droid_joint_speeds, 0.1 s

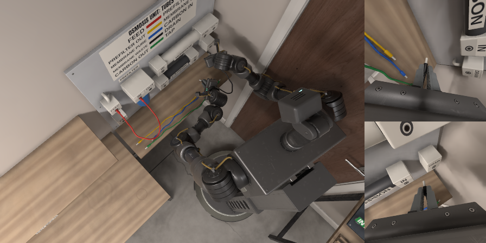R joints 37 3 -29 104 -24 -110 -123, 619 -132 1127, 59 -21 -78, -19 -98 11, 9. L joints 38 4 -81 88 31 -68 -73, 571 -70 978, 77 -19 -61, 44 -53 72, 9. Torso joints 915. Base. Camera 84 414 2321, 25 -17 -95, -55 -83 1

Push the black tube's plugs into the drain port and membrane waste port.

[-0.06, -0.07, 0.56, 0.27, -0.12, 0.05, -0.95, 1.00, 0.10, -0.21, -0.02, -0.38, -0.08, 0.82, 0.16, 1.00, 0.000, 0.000, 0.000, 0.00]
